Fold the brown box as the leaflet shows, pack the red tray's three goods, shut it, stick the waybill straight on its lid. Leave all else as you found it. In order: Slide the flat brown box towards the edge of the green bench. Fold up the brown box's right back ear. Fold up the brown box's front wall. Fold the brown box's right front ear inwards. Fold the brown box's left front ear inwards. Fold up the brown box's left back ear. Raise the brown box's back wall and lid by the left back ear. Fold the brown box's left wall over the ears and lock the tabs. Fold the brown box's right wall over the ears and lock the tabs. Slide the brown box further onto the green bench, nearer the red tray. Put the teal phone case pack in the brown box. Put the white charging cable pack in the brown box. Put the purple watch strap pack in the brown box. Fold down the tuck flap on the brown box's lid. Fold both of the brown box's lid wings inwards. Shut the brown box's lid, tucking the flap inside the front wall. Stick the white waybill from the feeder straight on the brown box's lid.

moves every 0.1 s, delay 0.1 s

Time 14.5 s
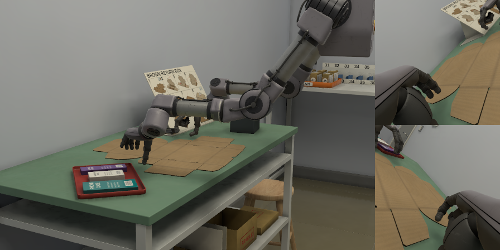C512 R495620806465593488413463469027t515517616i523575616m505543573r489540565l473538559e601566784 L458617709482593533546538420073t515497625i524409626m505409625r485409622l463411609e554564659

R500501500r500500501 L500501499
R500503501 L500503499
R500505502 L500505500
R500505502500500501500 L500504500
R500503501 L500503500
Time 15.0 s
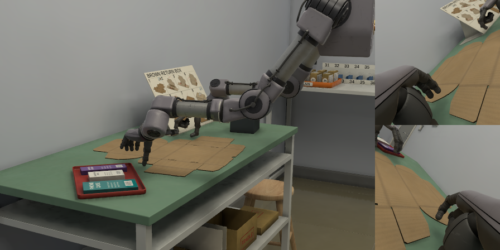C512 R495621807465593488413463469037t515511615i524581616m505543574r489540566l473538560e600565784 L459619709482593533546537420073t515497625i524409626m505409625r485409622l463411609e553564659

R500502500 L499502500
L499502500
R500501500
hold
hold
hold
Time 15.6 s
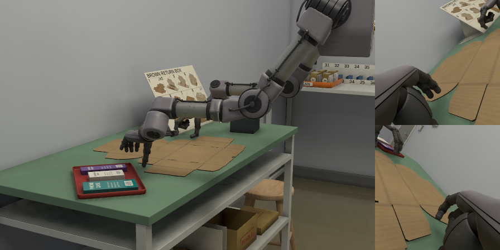C512 R495622807464593488413462469037t515511615i524582616m505543574r489540566l473538560e600565784 L458619709482593533546537420073t515497625i524409626m505409625r485409622l463411609e553564659

hold
R500501500 L500501500
L500502500
R500502500 L500502500
hold
R500502500 L501502500500500501500
R500502500 Lt499500499
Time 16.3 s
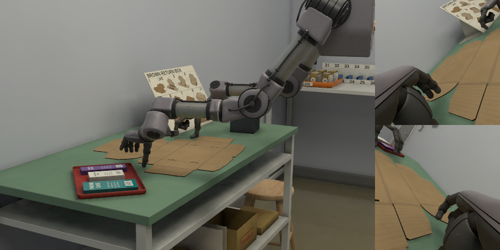C512 R495623807464593488413462469037t515511614i524582616m505543574r489540566l473538560e600565784 L458619709482593532546537419073t516497625i524409626m505409625r485409622l463411609e553563659

hold
hold
hold
Lt499500500
R508502496t499499501 L509502497
R520502491499501500500 L521502492500502500500
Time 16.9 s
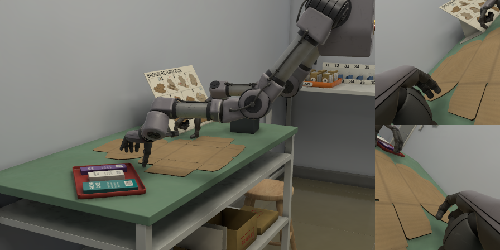C512 R495623807464593488413462469036t516511614i524582616m505543574r489540566l473538560e601566784 L458620709481593532546537419073t515497624i524409626m505409625r485409622l463411609e554565659

R531502486499502500500 L532502487500503500500
R534503485500503500500t500498500 L535502485500503499500t500501501
R534503485 L535502485500503499500
R534503485500502500500t501497500 L534502486500504500500t501503501
R534503485499502500500 L535503486501504500500
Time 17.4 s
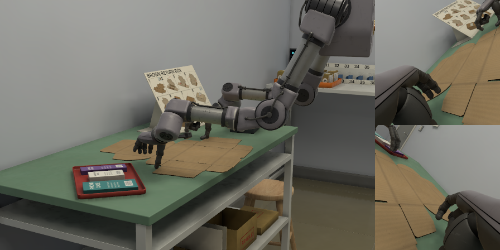C512 R509623801464593489412462471035t514512614i524582616m505543574r489540566l473538560e620575777 L474620703483593533542537417071t514495625i524409626m505409625r485409622l463411609e570573650

R533503485499503500500t501497500 L535503486501504499500t501504500
R533503485t501496500 L535503486500503499500t501505499
R534503485500502500500t501496501 L535503486500503499500t502506499
R534503485500503500500 L527503489
R534503484499503500500t501497501 L515502494501502499500t502506499
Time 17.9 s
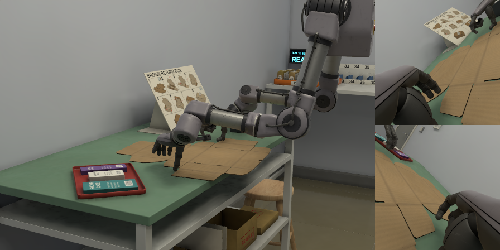C512 R526623794464593490411462475037t515511614i524582616m505543574r489540566l473538560e638578771 L490620697485593534537537415071t514495625i524409626m505409625r485409622l463411609e583576641

R534503484499502500500
R533503486499502500500
R526503489
R514503494500501500500t501496500
hold
